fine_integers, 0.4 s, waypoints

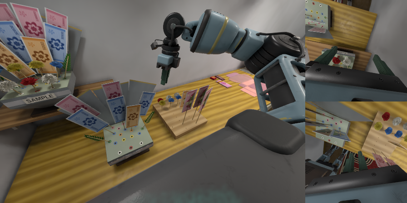R 442 -268 407, 0 11 -99, 55 -83 -9, 13. L 500 359 571, 0 1 -100, 1 100 1, 110. Base. Head -26 41. Camera 87 -36 650, 68 -33 -66, -43 -90 0
44215,-26793,40708,-29059,-8730,-451,1349,50033,35889,57091,-114,-31395,-82,11000,0,0,0,-4490,7203

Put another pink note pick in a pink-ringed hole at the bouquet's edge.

43289,-30078,40537,-30602,-635,-20,1349,50043,35840,57071,-1,-31419,-2,11000,4,-8,-3,-4480,7200
